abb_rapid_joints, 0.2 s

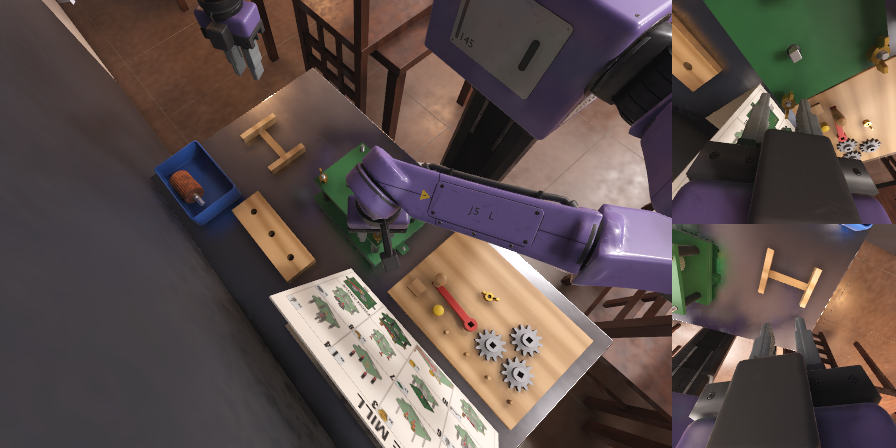R joints 120 58 74 101 -33 -118 48, 495 -278 261, 0 1 -100, 54 -84 -1, 28. L joints 109 35 71 102 -48 -95 -37, 486 111 150, -1 0 -100, -78 62 1, 36. Torso joints 778. Base. Camera 633 249 736, -16 -32 -93, -80 59 -6
T_ROB_R: MoveAbsJ [119.7,58.3,74.0,100.9,-33.0,-118.3,48.4], vmax, fine, tool0;
T_ROB_R: g_MoveTo 28.3;
T_ROB_L: MoveAbsJ [108.8,35.5,70.6,102.3,-47.5,-94.8,-37.2], vmax, fine, tool0;
T_ROB_L: g_MoveTo 35.9;
Set_torso [778.0];
Set_base [0.0,0.0,0.0];

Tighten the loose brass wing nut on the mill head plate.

T_ROB_R: MoveAbsJ [119.7,58.2,74.0,100.9,-33.0,-118.3,48.4], vmax, fine, tool0;
T_ROB_L: MoveAbsJ [108.8,35.2,69.7,98.0,-46.9,-94.9,-37.1], vmax, fine, tool0;
